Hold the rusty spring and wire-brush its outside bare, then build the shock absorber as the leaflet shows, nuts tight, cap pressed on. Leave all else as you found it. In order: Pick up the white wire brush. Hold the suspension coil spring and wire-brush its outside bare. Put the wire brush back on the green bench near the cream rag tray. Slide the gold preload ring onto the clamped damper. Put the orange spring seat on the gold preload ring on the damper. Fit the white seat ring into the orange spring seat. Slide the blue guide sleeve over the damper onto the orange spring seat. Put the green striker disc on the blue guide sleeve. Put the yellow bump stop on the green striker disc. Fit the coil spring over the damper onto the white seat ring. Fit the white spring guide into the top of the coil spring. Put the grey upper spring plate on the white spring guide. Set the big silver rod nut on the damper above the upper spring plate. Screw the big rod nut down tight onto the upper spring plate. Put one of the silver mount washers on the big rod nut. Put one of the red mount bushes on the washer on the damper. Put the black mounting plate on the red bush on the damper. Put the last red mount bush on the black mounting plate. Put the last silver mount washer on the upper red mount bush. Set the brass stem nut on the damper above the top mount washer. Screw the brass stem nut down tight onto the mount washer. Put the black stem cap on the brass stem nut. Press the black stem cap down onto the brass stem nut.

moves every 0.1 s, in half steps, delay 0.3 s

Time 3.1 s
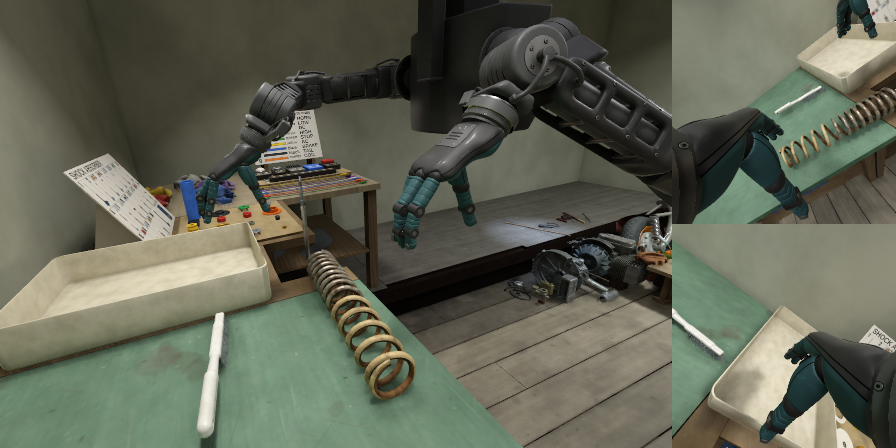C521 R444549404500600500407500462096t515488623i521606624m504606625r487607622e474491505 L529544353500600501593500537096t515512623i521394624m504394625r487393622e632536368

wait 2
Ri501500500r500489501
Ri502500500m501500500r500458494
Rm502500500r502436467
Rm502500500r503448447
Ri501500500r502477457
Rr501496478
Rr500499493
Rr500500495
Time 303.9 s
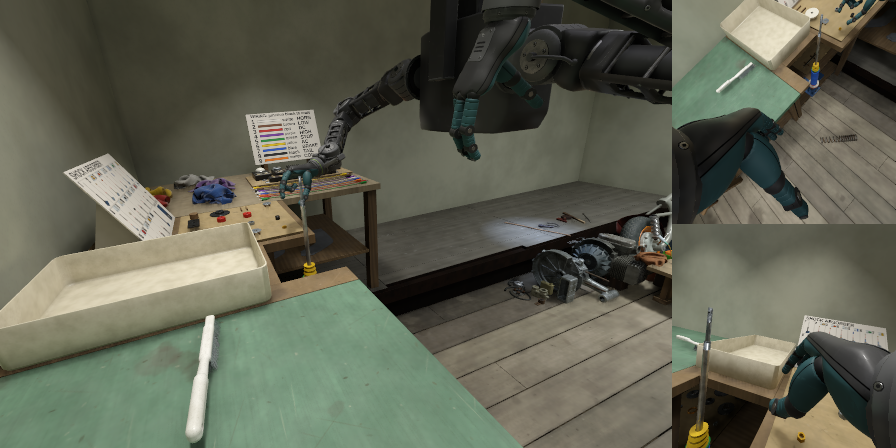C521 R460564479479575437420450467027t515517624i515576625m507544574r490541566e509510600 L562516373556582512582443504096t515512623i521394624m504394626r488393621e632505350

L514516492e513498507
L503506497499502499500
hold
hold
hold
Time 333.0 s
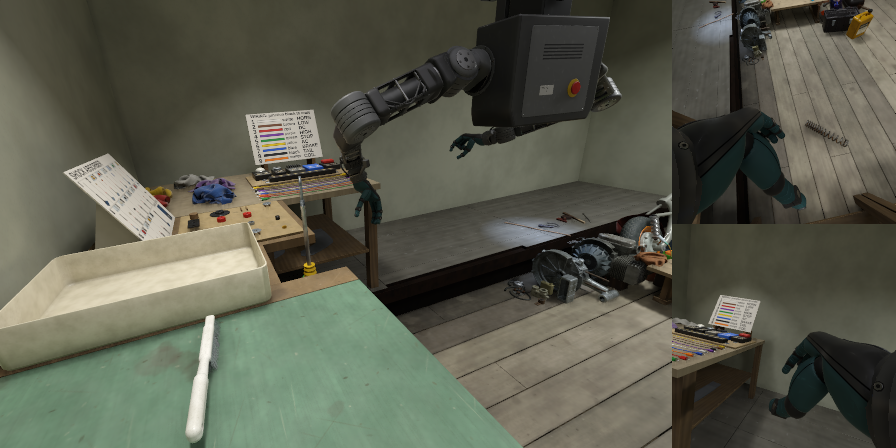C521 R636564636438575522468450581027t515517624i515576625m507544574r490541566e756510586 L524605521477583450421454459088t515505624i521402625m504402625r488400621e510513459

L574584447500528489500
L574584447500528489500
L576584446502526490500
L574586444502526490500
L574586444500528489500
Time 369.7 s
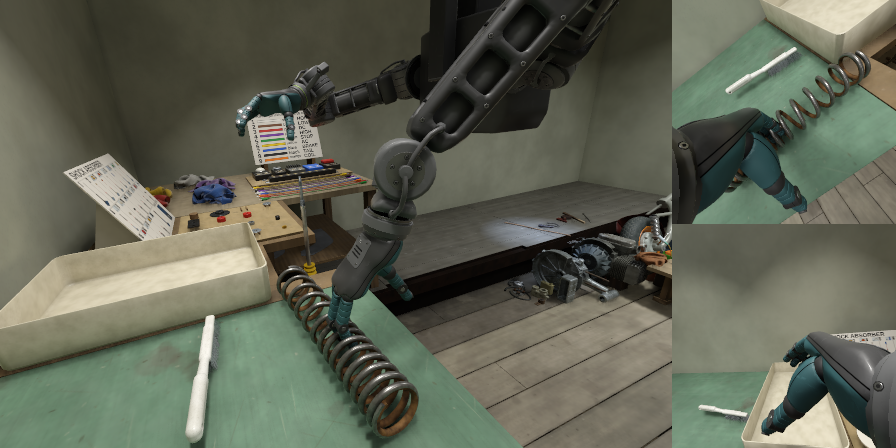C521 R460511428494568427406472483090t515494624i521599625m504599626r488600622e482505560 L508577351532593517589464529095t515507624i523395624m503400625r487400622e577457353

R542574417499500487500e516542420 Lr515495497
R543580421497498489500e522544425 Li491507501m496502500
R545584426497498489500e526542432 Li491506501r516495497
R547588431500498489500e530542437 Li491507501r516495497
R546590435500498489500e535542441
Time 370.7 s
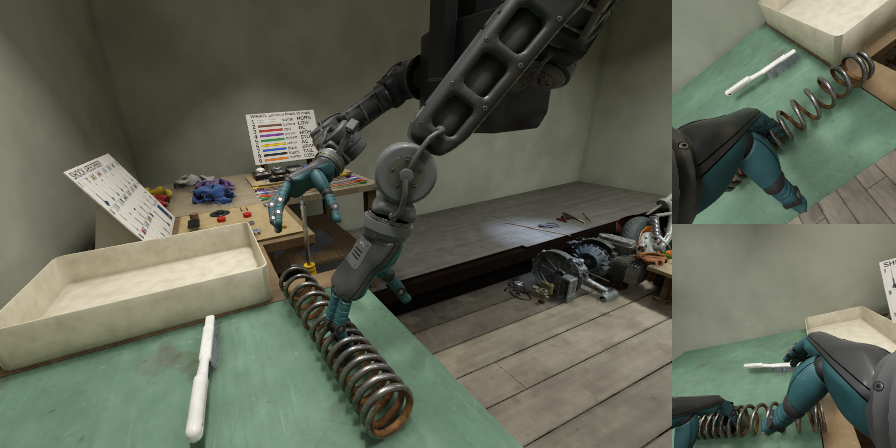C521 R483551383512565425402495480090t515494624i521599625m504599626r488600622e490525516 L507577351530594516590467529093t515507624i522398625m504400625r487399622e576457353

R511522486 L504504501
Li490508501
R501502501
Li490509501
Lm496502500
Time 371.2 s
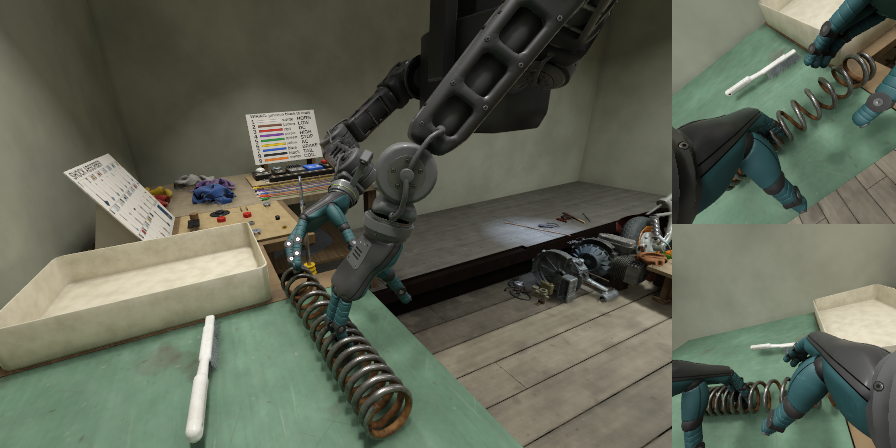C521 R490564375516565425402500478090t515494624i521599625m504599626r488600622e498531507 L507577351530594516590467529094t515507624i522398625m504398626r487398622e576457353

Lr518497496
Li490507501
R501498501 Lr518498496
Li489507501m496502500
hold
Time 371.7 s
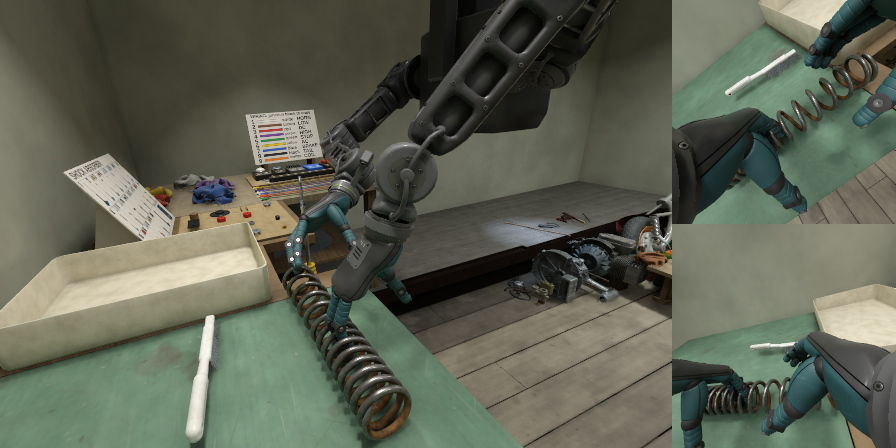C521 R490564375516565425402500479090t515494624i521599625m504599626r488600622e498531507 L507577351530594516590467529094t515507624i522399625m504399625r487398621e576457353

Lr518497497
hold
R500502500t500501500r499498500 Li490509501
R494510494500496500500t500508501i500496501m500498500 Lr519498498
R487520487501490499500t500502500i500498500
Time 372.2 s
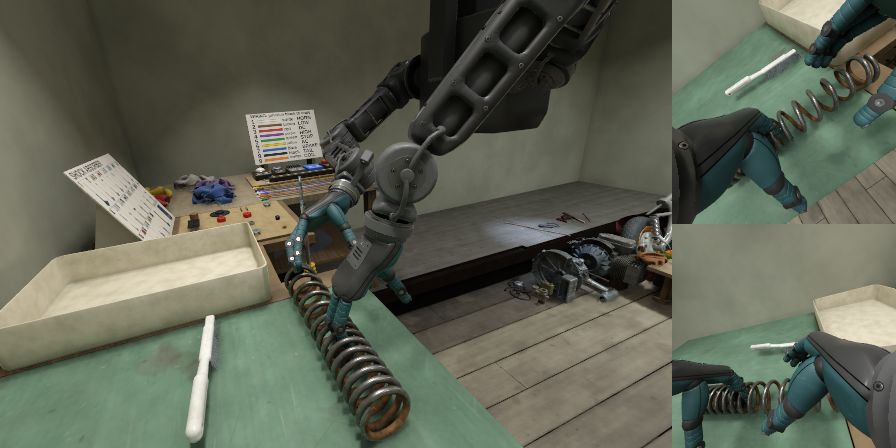C521 R490563375516565425402500479090t515494624i521599625m504599626r488600622e498531507 L508577351530594516590467529094t515507624i521398626m504399625r487398621e576457353

R479532479503482500500t500509501i500495501m500497500 Li490506500
R475542471504478501500t500498500i500502500m500501500
R478546477504482501500i500501500m500500499e502480473 Li490505500m497501500r518500497
R487542487501488501500t500495499e506490480 Li490503500r518501498
R494544497i500500499m500499500e513506487
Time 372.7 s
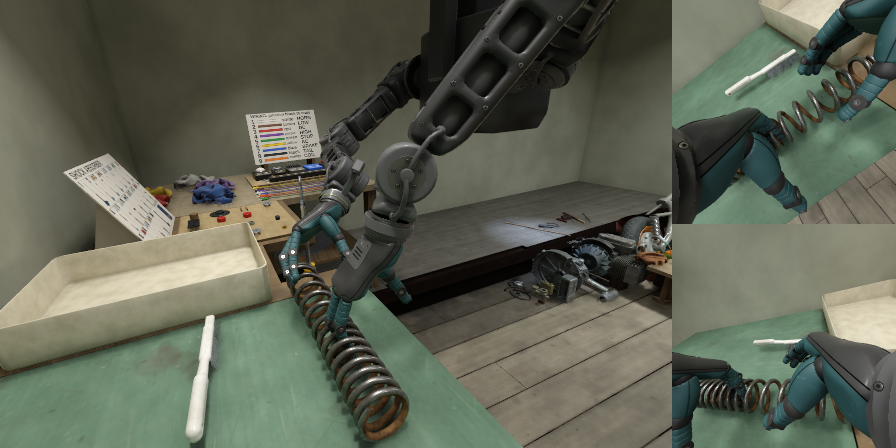C521 R486570371525566429406500467080t515501625i521596626m504597626r487598622e498529503 L507577351530594516590467529092t515507624i521402626m504399625r487396622e576457353

R500546500 Li490504500r518501498
R501540501 Li490505500r518502498
R501530501
R500516500
Li490503499r518502498
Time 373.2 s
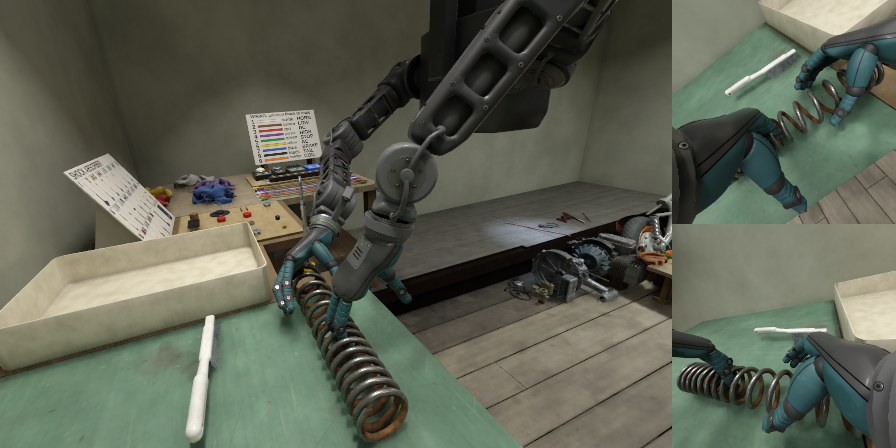C521 R484581369528567431408500462086t515496624i521597625m504597625r487598622e501529500 L508577351530594516590467529093t515507624i521399626m504399625r487397622e576457353

Li490502498m496499500
Rt500506500i500493500m500494500r500495500 Li490501498
Rt500512500i500487500m500488500r500489500 Li491500498m496498500
Rt500512500i500487500m500488500r500489500 Li491500497
Rt500499500i500488500m500488500r500489500 Li491498497
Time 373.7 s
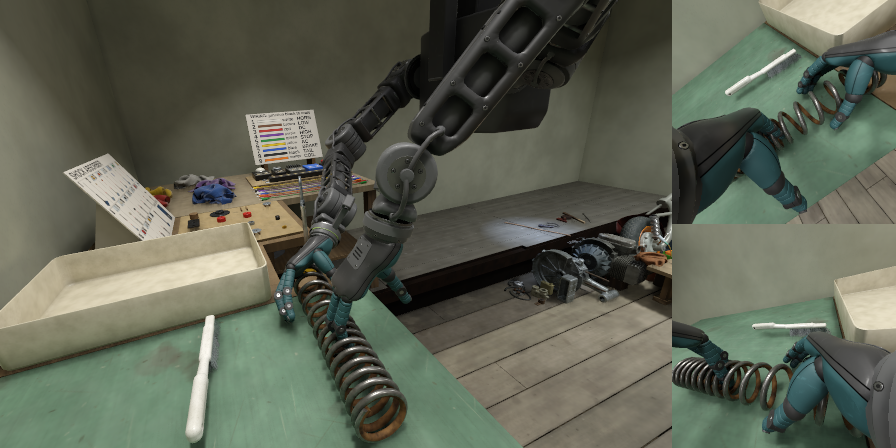C521 R484584369528567431407500462083t515497624i521596625m504596625r487597622e503531499 L508577351530594516590467529092t515507624i520402626m504400625r487398621e576457353

Rt500499500m500492500r500492500 Li491496496
Rt500510500i500497500m500500499 Li491492496r518505499
Rt501529497i500489499m500497499r500495500 Li491491496r518507499
Rt503543491i500481497m500492498 Li491491497m496504501r518508500
Rt503540489i500480496m500490498 Lm496506501r517509500
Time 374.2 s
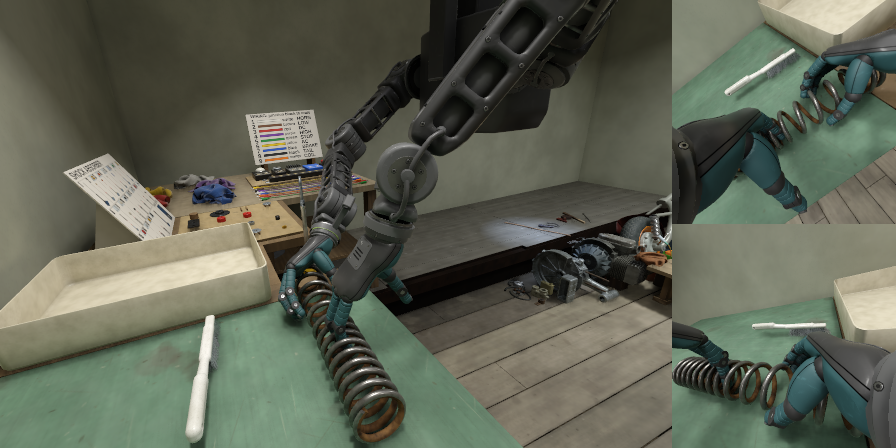C521 R484584369528567431407500462059t515505625i521579625m504580625r487582622e503531499 L508578351530594516590467528093t515507624i520404625m504395625r487394620e576457353

Rt504536488i499476493m500481496r500495500 L501502501499500499500i491492497m496507501r517510501
Rt501524493i499477494m500479495r500491500 Li491492497m497508501r517511501
Rt498506499i499488497m500487498r500488500 Lm496507501r517510501
Rt496494504i499495500m500492499r501495499
Rt496491505i499499502m500494500r501495499 Lm495505501r516509500
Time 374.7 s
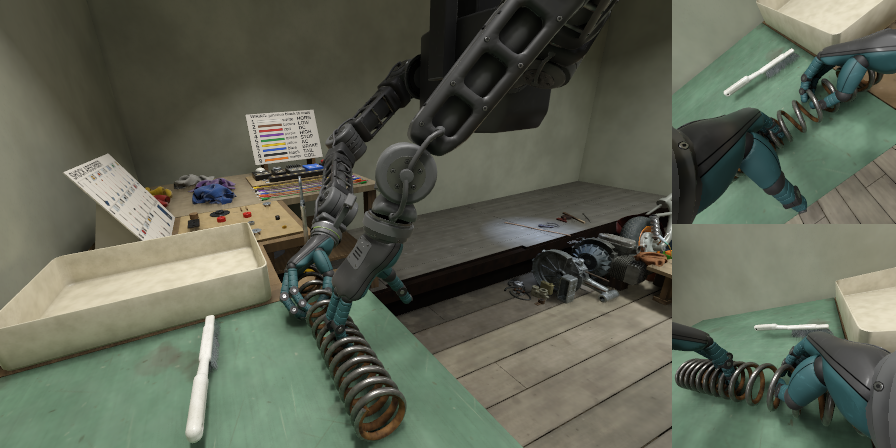C521 R485583367528567431407500462002t521548615i521561622m504571624r487576622e503530498 L508578351531594515590466527094t515507624i522400625m505397625r487396621e576457353

Rt495489505i500501502m500496500 Li489494497
Rt495490503i500502501m500497500r501497499 Lm495504501
Rt496492502i500502501m500499500r501498499
Rt496493502i500503501 Li488495497m495503501
Rt496494502 L500496494
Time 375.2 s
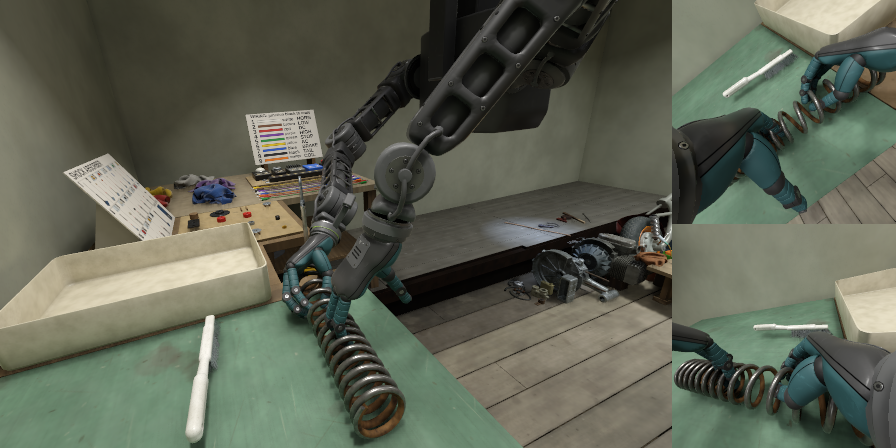C521 R484583368528567431407500462014t519536622i521561624m504568625r487572622e503530498 L508578352530594515590467527093t515507624i522398625m505400625r488399621e576457353

Rt496495501i500502500r500499500 L496488493
R497508508500500500500 L490480490m494503500r516507500
Rt496498500m500499500 L485472487i488496497
L479466487
R494506506t496499500 L476462484i487496497m494502500
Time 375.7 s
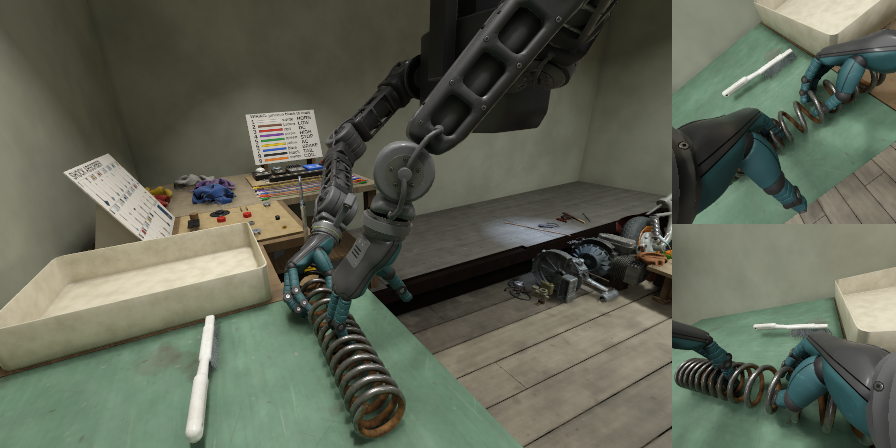C521 R485583368528567431407500462024t519527624i521565625m504568625r487573622e503530499 L508577352532593516590464526094t515507624i522398625m505400626r488399622e576458353

Rt496498500 L476460481m494501500
L476460481i487494497
L475458480m493501500
Ri500499500 L473456478m493500499
L473456478
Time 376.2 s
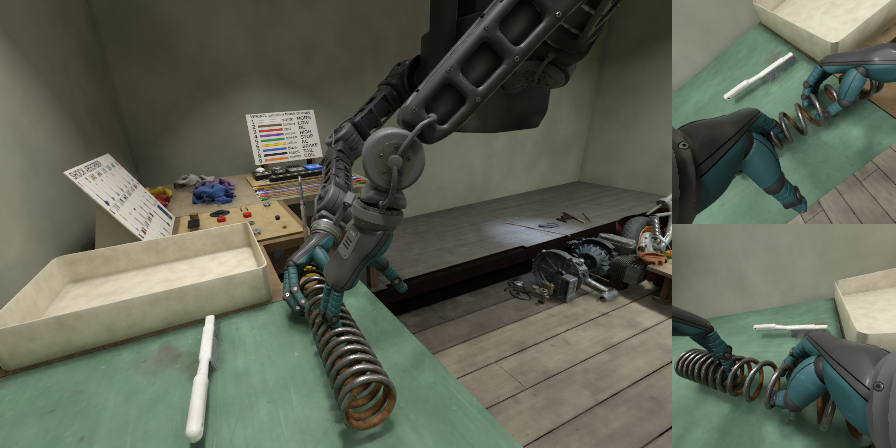C521 R485582368528567431407500462025t521528624i521567625m504569626r487572622e502530499 L505572351535592517589462525092t515507624i521400626m505400626r488398622e578458352

L473456478m492499499
Rr500499500 L473456476m492498499r515507499
L473458476i488494496m492497499
L478462477
Rr500499500 Li488492496m491496498
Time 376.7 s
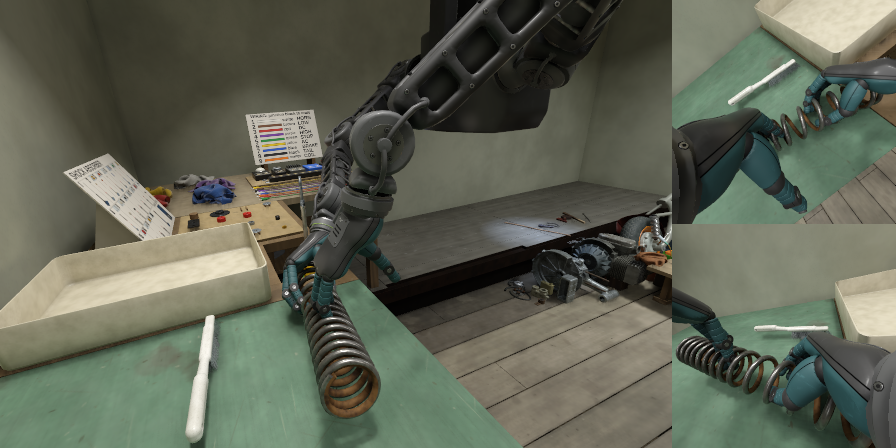C521 R485581368528567431407500462023t524531623i522569626m504570626r487572622e502529498 L503567350536592517589461524092t515507624i521400626m505401626r488398622e578457352

hold
Li488490495r514508500
Lm490496498
L482474481490496513500
L483476480486500511500m490495498
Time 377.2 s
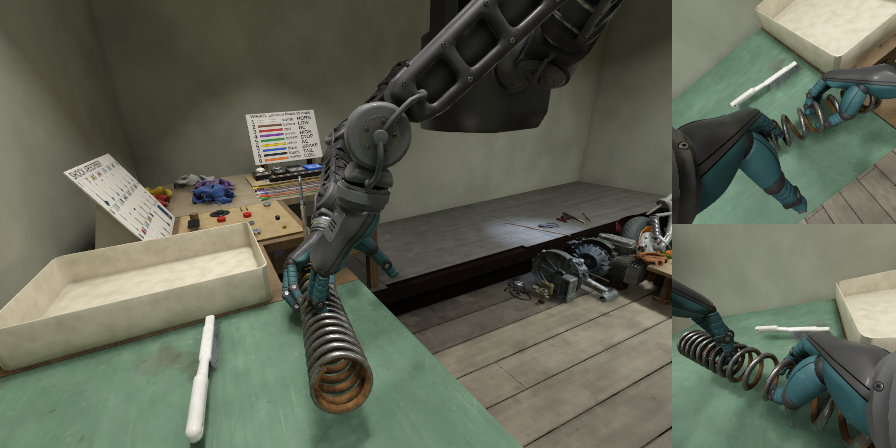C521 R485581367528567432407500462023t526532623i522569626m504571626r487571622e502529498 L502566350537592517589460524093t515508624i521399626m505401626r488397621e578457352

L485476479479506510500m489494498e498474513
L488476479473512507500r513508500e500476511
L489478477469516505500m489493498e498478510
L489478477469516505500i488495496m489493498e498478510
L489480477469516505500i487496496e498480510
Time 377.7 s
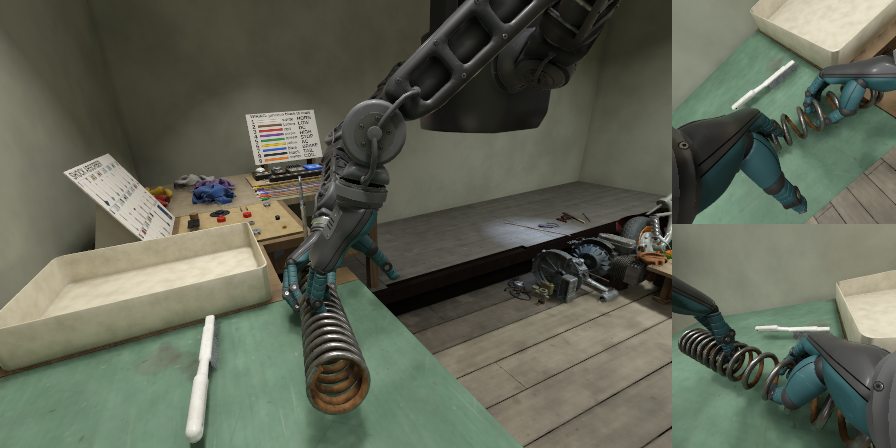C521 R485581367528568432407500462022t526532623i522569626m504571626r487571622e502529498 L502566348539592505590461519094t515508624i521397625m505401625r488398621e577456353

L489480477469514505500i486498497m488494498e501484507
L489480480474510505500i485500497r514505500e506490503
L489480480483504508500i484501497r514503499e508492500
L489480480490494510500i484501497m489499498r512501499e511494497
L486476480498486513500i484501496m489500498r511499498e513496496
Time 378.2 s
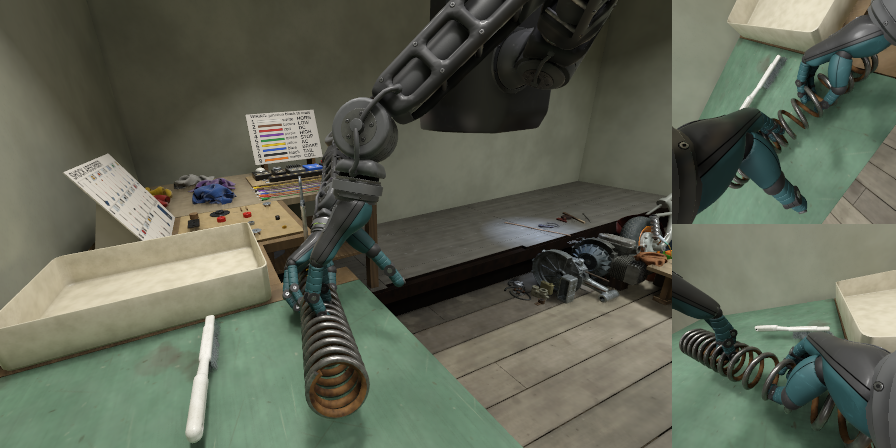C521 R485582367528568432407501463022t526533623i522569626m504570626r487571622e503529497 L503566346541589479591460509096t515507624i524393624m504395625r491403623e575455354

L483476483507478513500i483501496r511498498
L480476486514472514500i482500496m489501499r511497498
L480474488517470517500i482500496m489502500r510496498
L482474487518468519500i482499495r511496497
L480474488520468517500i481498495m489503500r512496497
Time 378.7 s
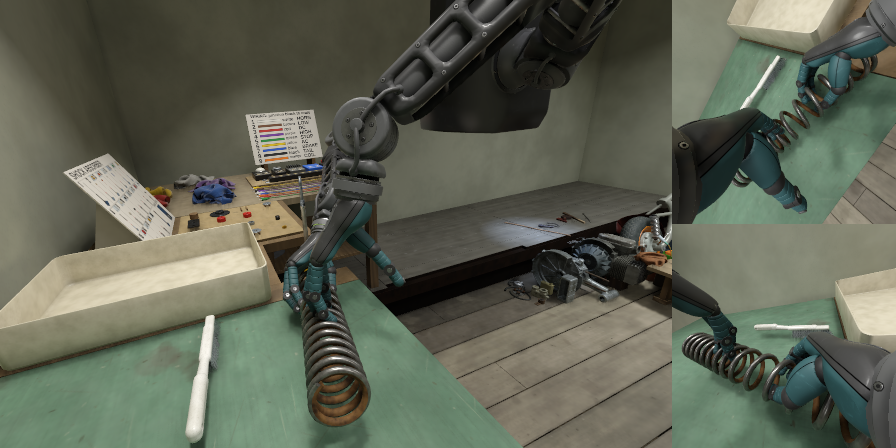C521 R485582367528568432407501463022t526533623i521569626m504570626r487571622e502529497 L503566347541590488591460512096t515507624i524394624m504395624r489402623e577458352

L482476487517470514500i481496494m490502499r513498498
L482476487511476514500i480494493
L485478487504482513500i480493492m490503499
L486480486494490511500i480492492r514501498
L486480483486498508500i480491491
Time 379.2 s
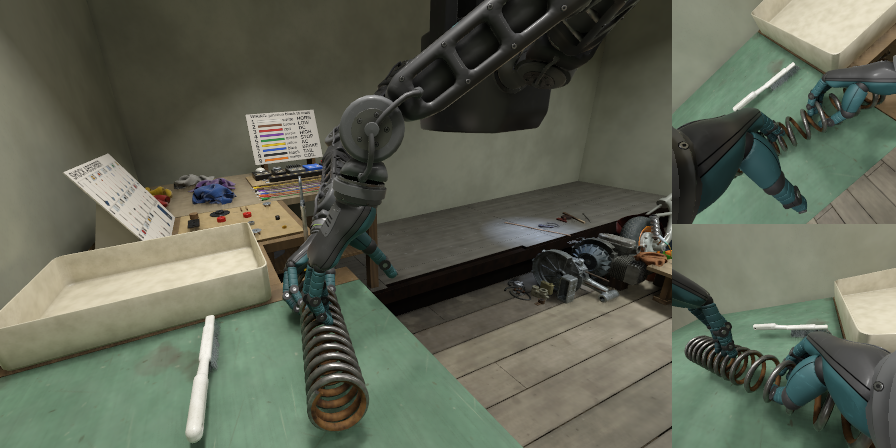C521 R484582368528568432407501463021t524533623i521569626m504569626r487572622e502529498 L501565349536592514589461522095t515507624i523397625m503397625r486396621e582463349

L486480480479506507500i480490491m491503499r515503499
L489482477473512504500i480490491m492503499r515504499
L490482476469516502500i480490491r515506500
Rt495488501i500508500m500507500r501503499 L502498490470518498500i500501500m498498500r504504501e484478513
L503504497473520495500i506505502m502498500r499503501e486484511
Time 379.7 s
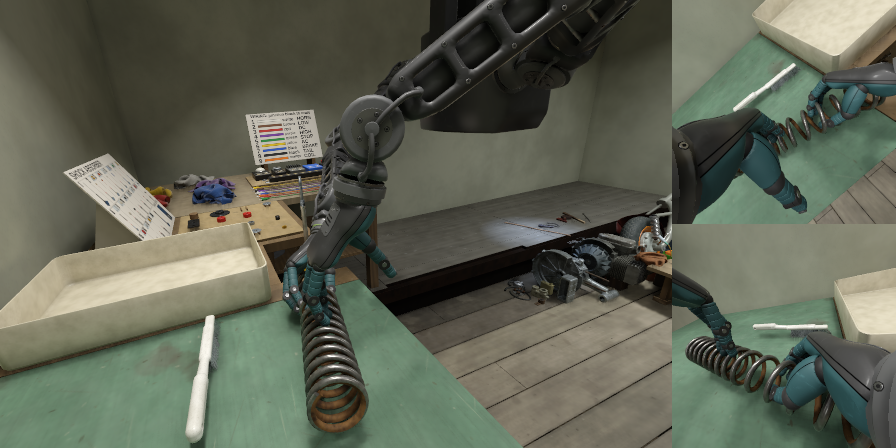C521 R484584368527569433407501463021t520531623i521567625m504568626r487573623e503530498 L500563346536593505591464521095t515507624i510393622m500401625r491395620e581460350

L504504496475518494500i507505503m503497501r497503501
L503502497482514496500m503497500r497502501
L503502500490508498500i503500500m503498500r497501500
L501500501497502500500i504500500m502500500
L500498503504496501500
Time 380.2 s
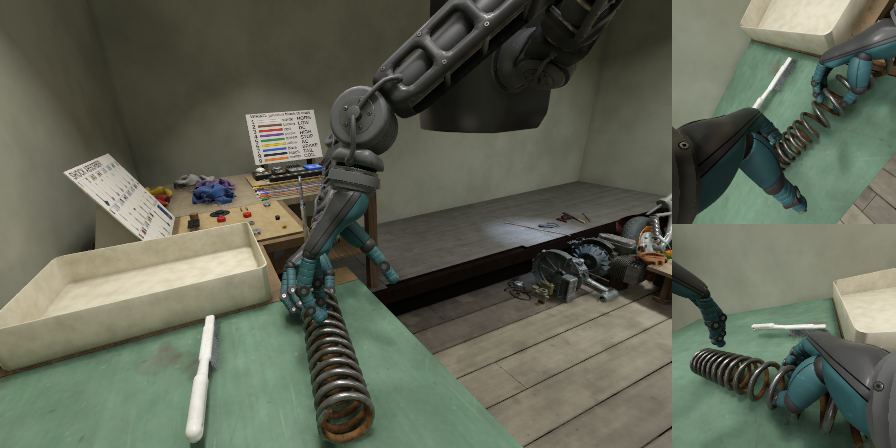C521 R484583369527568432407500463027t518529623i521568624m504575626r488576622e502530499 L501563343538590478593465514093t515507624i516399625m503399625r489398621e578456353

L497498503514488503500
L497498506520482506500m499500500r501500500
L496498507523480506500e511510492
L496498507523480506500e511512492
L496496507523480506500e516514490
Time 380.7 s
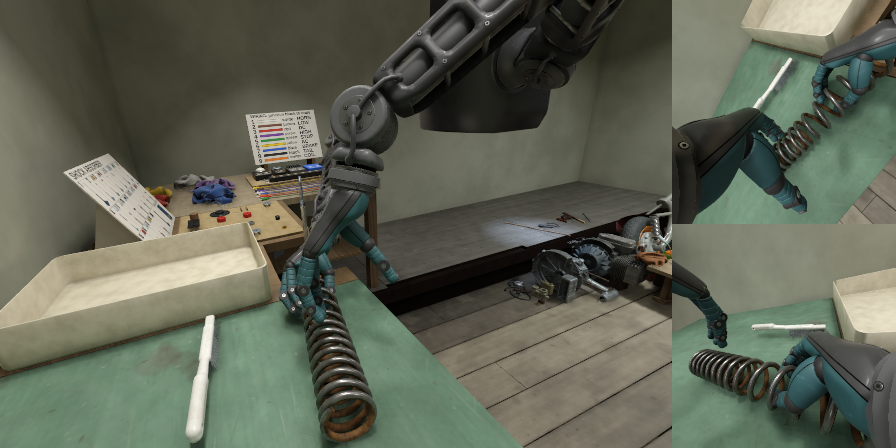C521 R484583369527568432407500463027t517529623i521568624m504575626r488576622e502530499 L500562344537592486592466517093t515507624i521399625m505399625r486398621e579457352

L499498507523482506500e517516489
L499498504516486504500
L497498503508492503500
L500500503501500501500
L503502500493506499500
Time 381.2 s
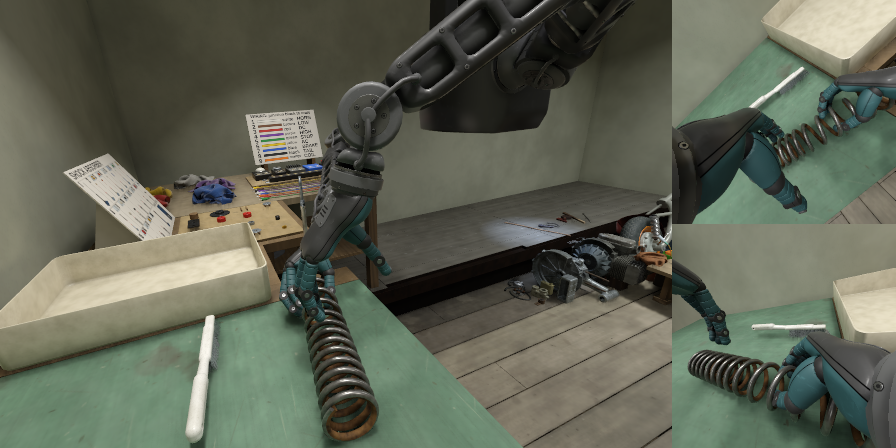C521 R484583369527567431407500463028t517529623i521568624m504575626r488576622e502530499 L499562346533594510590466526093t515507624i521399625m504399625r487398621e582460350

L503502497484512496500
L503502497480516494500
L504502496484514496500
L504502499490510496500
L503502500494506497500
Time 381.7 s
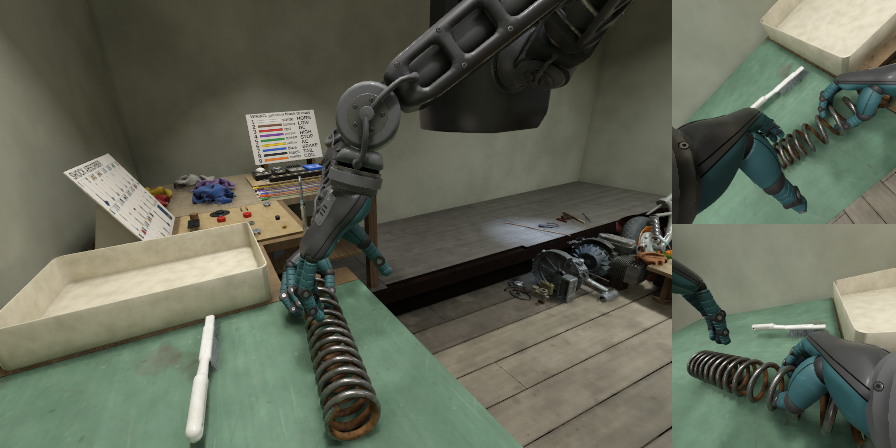C521 R484583369527567431407500463028t517528623i521568624m504575626r488576622e502530499 L499562346534594502591466523093t515507624i521399625m504399625r487398621e581459350

hold
hold
hold
hold
L503502503
L504504504
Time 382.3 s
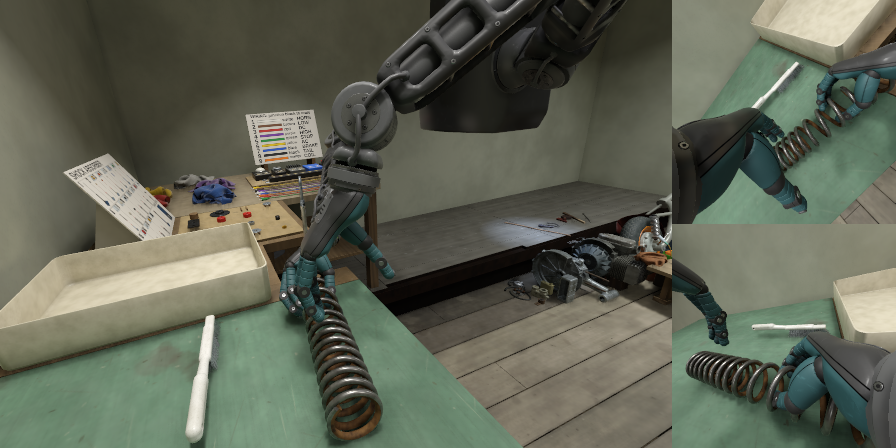C521 R484583369528567431407500463029t517528623i521568624m504575626r488576622e502530499 L500562345536593493592466520093t515507624i521399625m504399625r487398621e579457352

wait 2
L500500503
hold
L501500501
Rt498487502i500511502m500505500r500504501 L506494497
Rt498477502i500519502m500515500r500514501 L510484493
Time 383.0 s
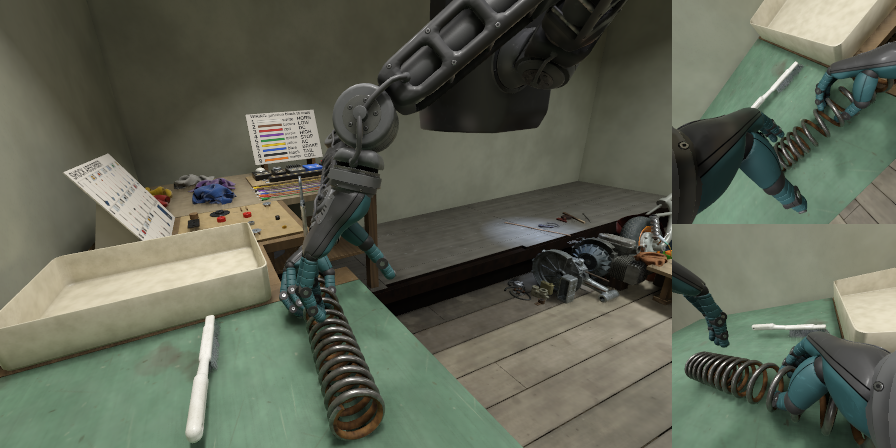C521 R484583369528567431407500463029t517527623i521569624m504575626r488576622e502530499 L500562345536593493592466520093t515507624i521399625m504399625r487398621e579457352

Rt498468502i500529502m500523500r500521501 L517468486
Rt498467501i500529501m500520500r500519499 L523458480
Rt497462497i501523498m500512499r500512498 L526452478
Rt498461493i500507498 L527452479
Rt498459491 L528452481
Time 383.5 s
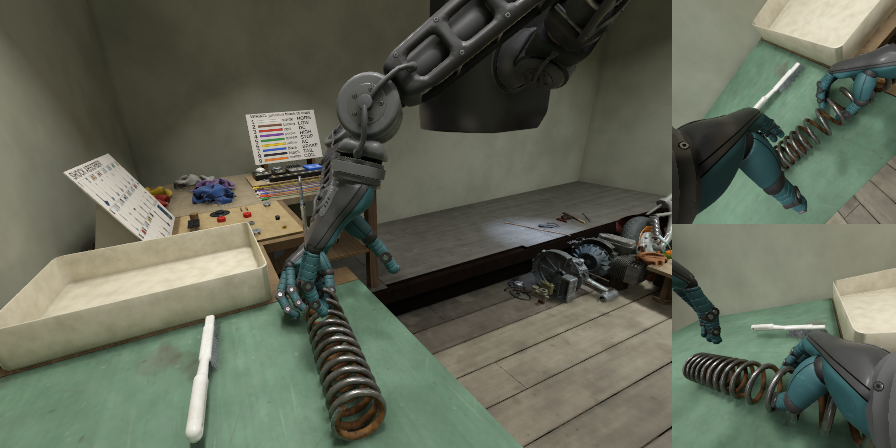C521 R483583369527568431407500463054t517521626i520589627m504593626r488593623e502530499 L502557343536593493592466520093t515507624i521399625m504399625r487398621e585455351

Rt499460489r500501500 L528454481
Rt499471489 L526454480
Rt499484493 L523450478
Rt500501500 L523450478
Rt501508504 L524450476
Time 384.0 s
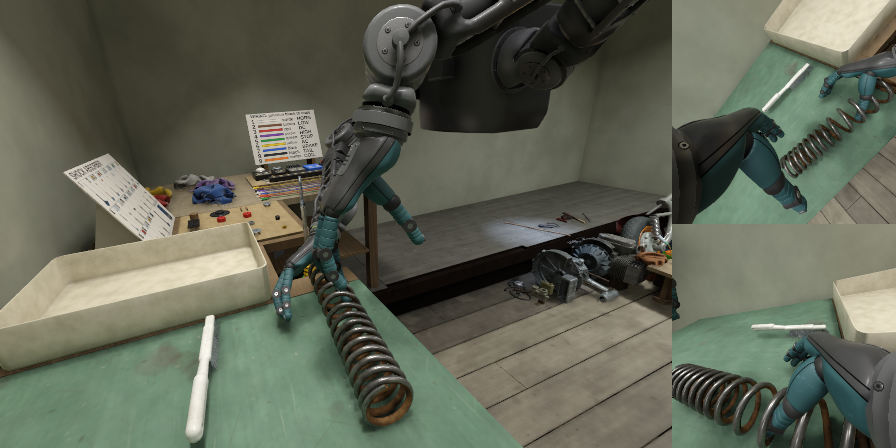C521 R484584369527568432407500463096t515481620i521601625m504601625r488601621e503530499 L509544337536593494592466520093t515507624i521399625m504399625r487398621e598454349

Rt501510504 L524450476
Rt502512505 L523450478
Rt502512504 L519460482
Rt502511503 L514472486
Rt502510502 L507486493
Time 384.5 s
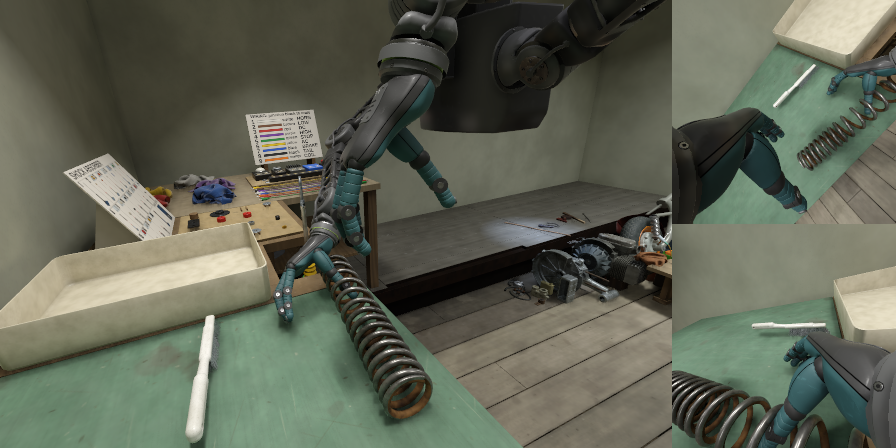C521 R484584369528567431407500462096t513481620i521601625m504601625r488601621e502531500 L515530331536593494592466519093t515507624i521399625m504399625r487398621e608454349

Rt502509502 L501494496
Rt502505501
Rt502501499
Rt502497498 L500500500
Rt502497499
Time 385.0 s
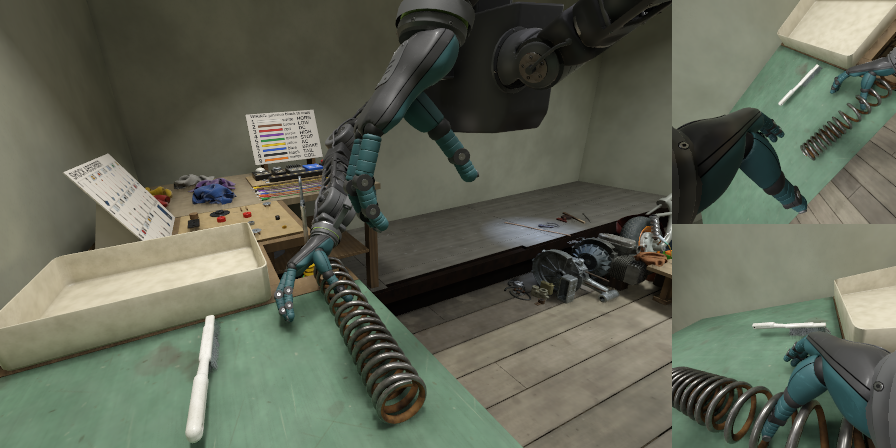C521 R485584369528567431408500462093t514492623i521601625m504601625r488601621e502531500 L518525328536593493592466519093t515507624i521399625m504399625r487398621e610455349

hold
hold
hold
hold
hold
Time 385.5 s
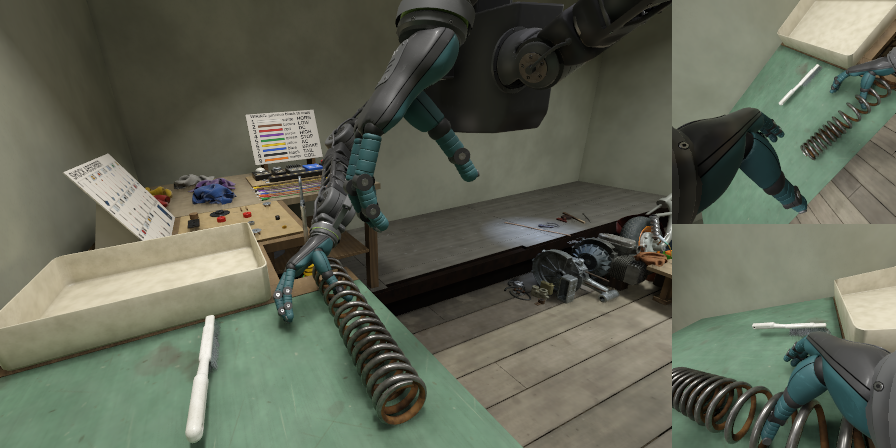C521 R484584369528567431408500462096t514487620i521601625m504601625r488601621e502530499 L518525328536593493592466519093t515507624i521399625m504399625r487398621e610455349

hold
L499498499
hold
hold
Rt503502500
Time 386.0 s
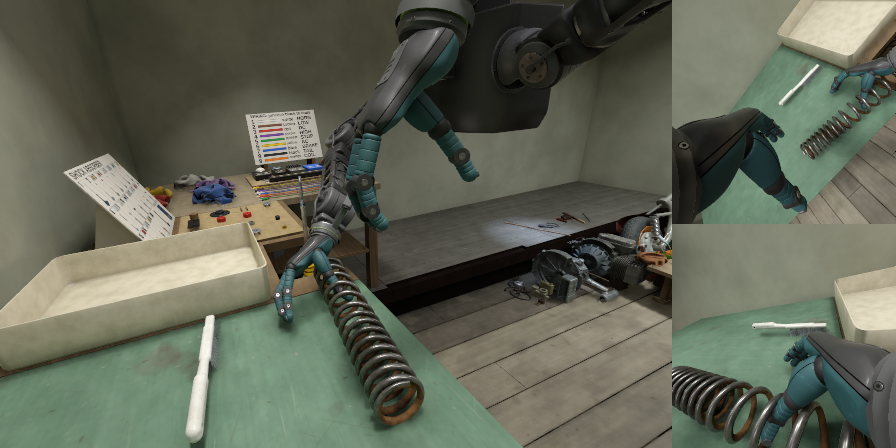C521 R484584369528567432408500462096t514487620i521601625m504601625r488601621e502530499 L518525328536593493592466519093t515507624i521399625m504399625r487398621e610455349

hold
R500498500t503502501
R499494499504500501500
R497490500510500504500
R499486501514500506500
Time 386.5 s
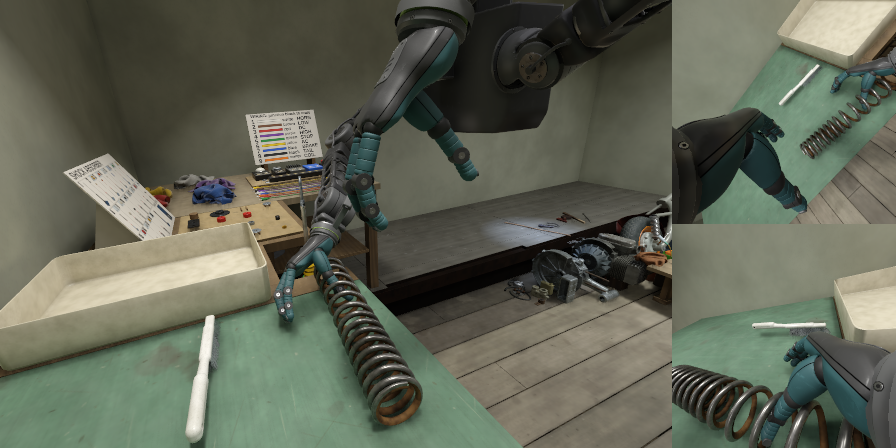C521 R484584369528567431408500462096t514487620i521601625m504601625r488601621e502531500 L518525328536593493592466519093t515507624i521399625m504399625r487398621e610455349

R499484504514500506500
R497482506513500504500
R494478511510500504500e480476505
R496476516
R493476518
